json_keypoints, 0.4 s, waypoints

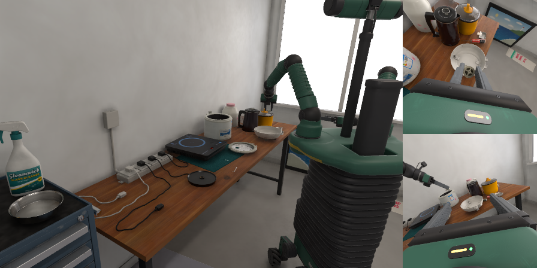R 490 -135 255, 80 60 -8, 58 -80 -16, 110. L 663 195 278, 58 -27 -77, -43 -90 0, 32. Base. Camera -1209 893 748, 94 -10 -33, -10 -99 2
{"right": {"points": [393.7, -206.9, 264.1, 451.9, -83.5, 265.1, 527.3, -187.4, 244.8]}, "left": {"points": [593.5, 227.8, 370.2, 652.1, 172.1, 277.8, 674.1, 218.7, 278.1]}, "base": [0.0, 0.0, 0.000]}

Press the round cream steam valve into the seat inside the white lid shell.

{"right": {"points": [394.0, -206.3, 264.0, 452.2, -82.8, 265.0, 527.7, -186.7, 244.9]}, "left": {"points": [597.0, 229.3, 221.8, 663.0, 187.9, 130.0, 671.4, 206.1, 130.0]}, "base": [0.1, -0.1, -0.001]}
